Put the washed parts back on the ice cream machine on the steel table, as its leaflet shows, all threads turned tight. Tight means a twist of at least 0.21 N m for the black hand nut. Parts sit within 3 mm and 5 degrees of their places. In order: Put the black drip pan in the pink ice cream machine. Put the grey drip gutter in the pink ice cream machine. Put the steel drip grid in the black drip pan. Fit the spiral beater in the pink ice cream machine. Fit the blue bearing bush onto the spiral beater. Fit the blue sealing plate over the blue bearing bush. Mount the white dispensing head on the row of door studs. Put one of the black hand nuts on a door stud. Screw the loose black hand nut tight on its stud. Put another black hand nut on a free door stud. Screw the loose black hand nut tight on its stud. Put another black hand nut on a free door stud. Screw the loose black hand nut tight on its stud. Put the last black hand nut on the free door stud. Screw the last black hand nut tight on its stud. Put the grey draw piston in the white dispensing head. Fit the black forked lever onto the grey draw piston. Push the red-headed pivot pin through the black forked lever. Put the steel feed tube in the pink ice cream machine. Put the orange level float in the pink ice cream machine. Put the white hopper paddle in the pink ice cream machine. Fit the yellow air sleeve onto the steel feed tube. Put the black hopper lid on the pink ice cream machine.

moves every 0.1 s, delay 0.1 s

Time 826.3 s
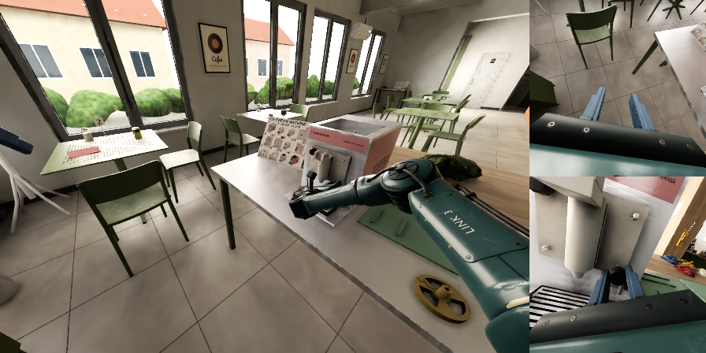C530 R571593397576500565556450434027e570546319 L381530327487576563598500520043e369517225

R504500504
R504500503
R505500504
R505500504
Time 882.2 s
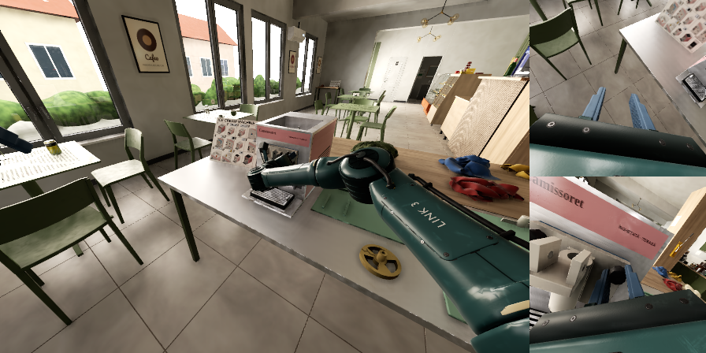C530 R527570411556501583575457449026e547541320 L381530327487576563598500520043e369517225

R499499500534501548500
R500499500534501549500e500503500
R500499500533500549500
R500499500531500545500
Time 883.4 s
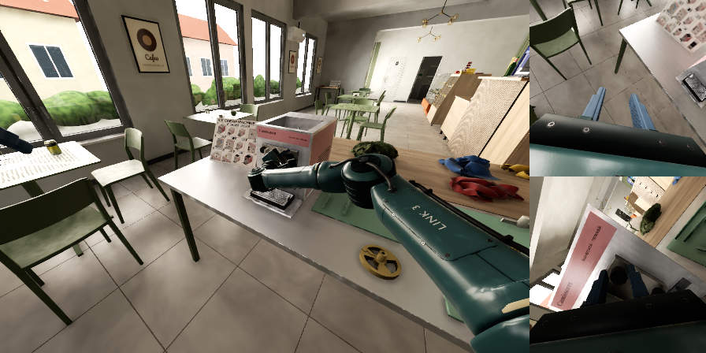C530 R527570412557500582568556453034e548543321 L381530327487576563598500520043e369517225

R500500500467500452500
R500499500467500451500
R500500500467500451500
R500501500467500452500
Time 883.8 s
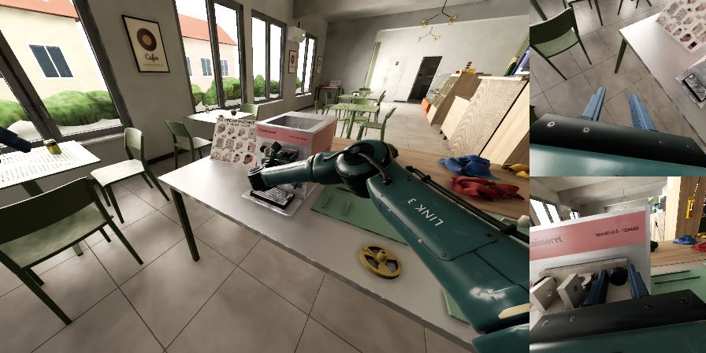C530 R527569412556500583579472446034e544536320 L381530327487576563598500520043e370517225

R500500500467500451500
R500500500467500451500e497496499
R499500500467500452500e500501501
R501501500468500452500e500501501
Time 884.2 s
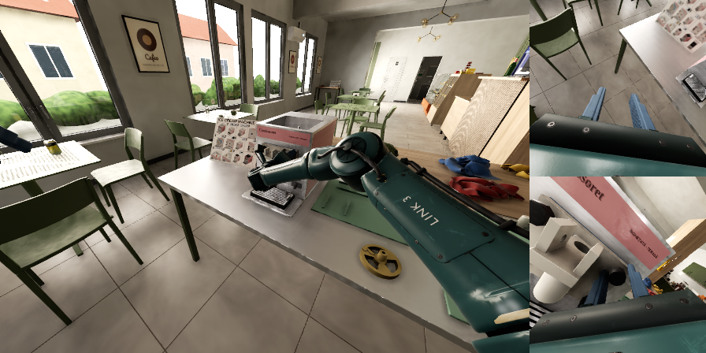C530 R526569412556500583532408478034e542534319 L381530327487576563598500520043e370517225

R500500500467500451500e500500500
R499500500467500452500e500500500
R500500500468500452500e500500500
R500500500468500451500e502502500
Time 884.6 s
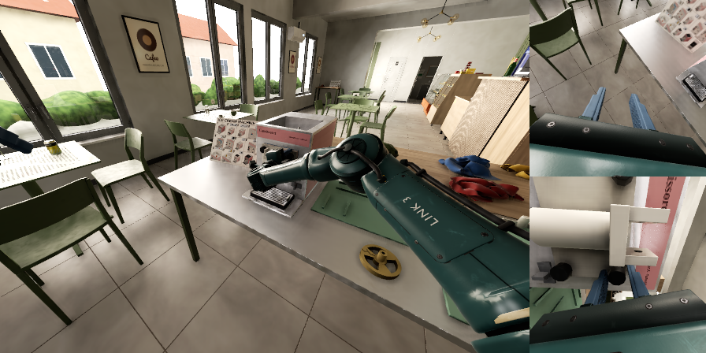C530 R526570412556500583461412527034e542535319 L381530327487576563598500520043e369517225

R500500500467500451500
R501500500467500451500e499498500
R499499500467500452500e502501500
R500501500467501451500
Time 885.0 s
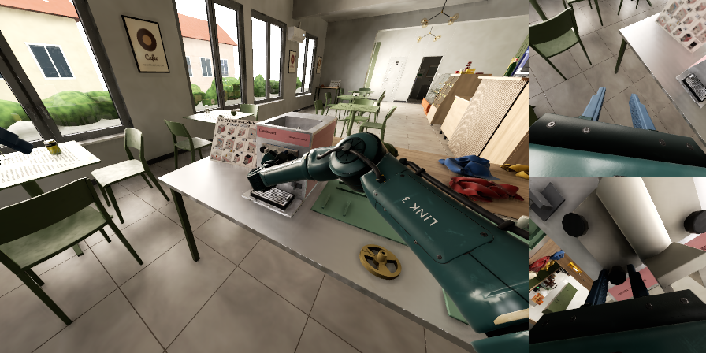C530 R527570412556500583419482555034e542535319 L381530327487576563598500520043e370517225

R500500500468500451500e499500500
R500499500467500451500e503502501
R501501500467501452500
R500500500467500452500e498499500
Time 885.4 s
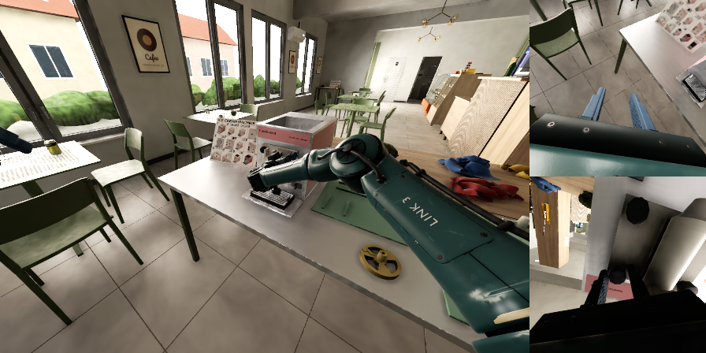C530 R527570412557500582438565543034e541534319 L381530327487576563598500520043e369517225

R499499500472500458466
R501500500495500493500
R500500500519500529500e509507502
R500500500531500546500
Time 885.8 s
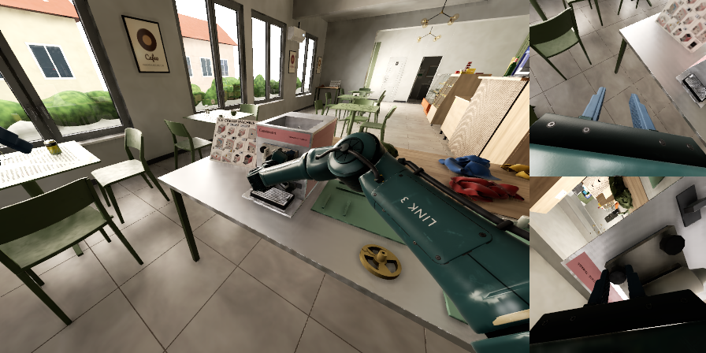C530 R526570412557500582455583531027e542535319 L381530327487576563598500520043e370517225

R500500500533500549500
R500500500533500549500
R500500500533500549500
R500500500532500548500
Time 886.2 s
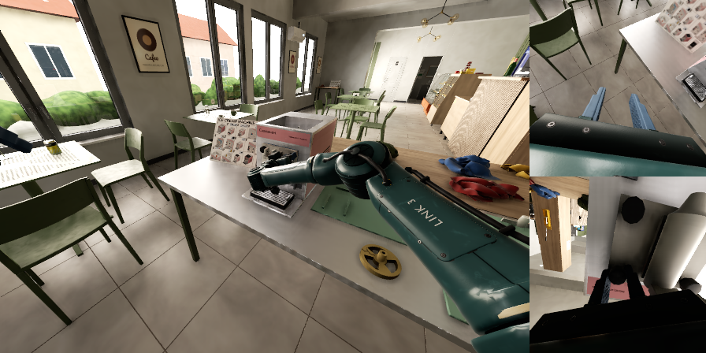C530 R527569412557500582419520555027e546540320 L381530327487576563598500520043e370517225

R500500500533500548500e504505500
R500500500533500549500e500499500
R499500500533500549500e498499500
R499500500533500549500e500501500
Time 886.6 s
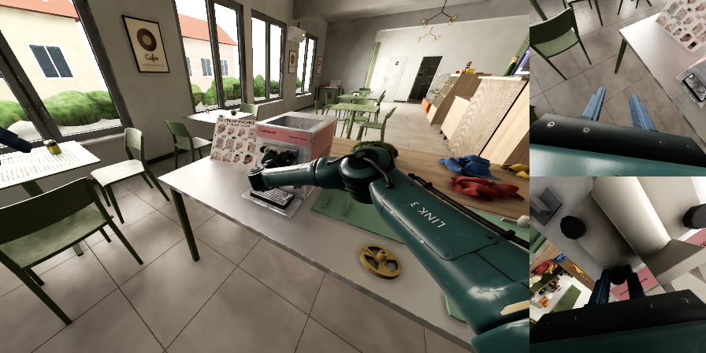C530 R527570412557500582436437544027e547541320 L381530327487576563598500520043e369518225

R499500500533500549500e499500500
R499500500533500549500e500498499
R499499501533499548500e499499500
R499499501533500548500e499501500
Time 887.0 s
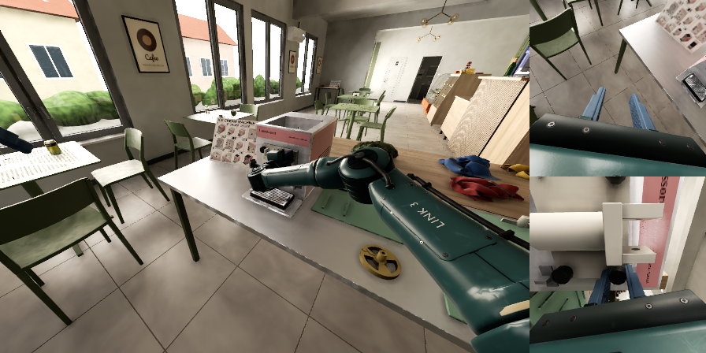C530 R527569412557500582501400499027e547541320 L381530327487576563598500520043e369517225

R499499501533500548500e499499499
R499499500534499549500e500498500
R499499500533499548500e502500500
R499499500533500548500e498500500
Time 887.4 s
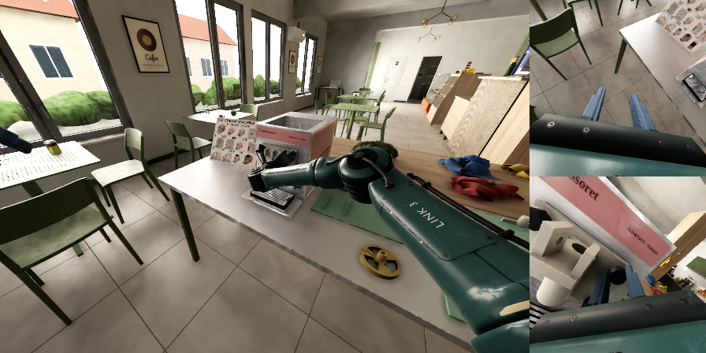C530 R527570412557500582564438456027e547541320 L381530327487576563598500520043e369517225

R499499500533500549500e498499500
R499499500533500549500e500500500
R500499500533500548500e501502500
R500499500533500549500
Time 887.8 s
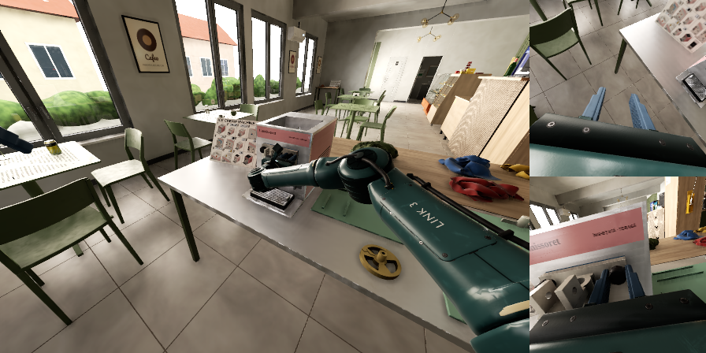C530 R527570412557500582578532446027e547541320 L381530327487576563598500520043e369517225

R500499500531500546500e504507501
R500499500520500528500
hold
R500499500501500501500
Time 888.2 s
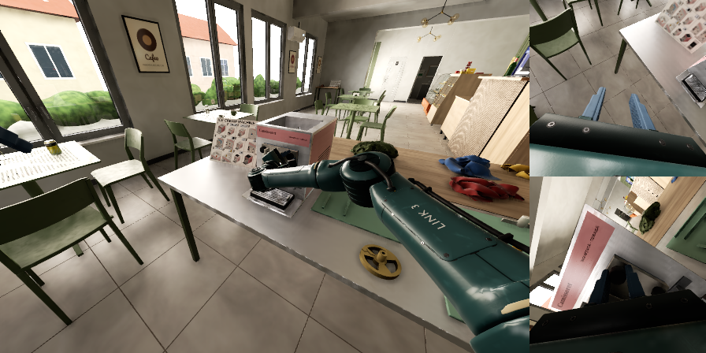C530 R527570412557500582554576463027e548544321 L381530327487576563598500520043e369517225

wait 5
R500498500
hold
hold
R500498500487500480510
R501498500473500459507
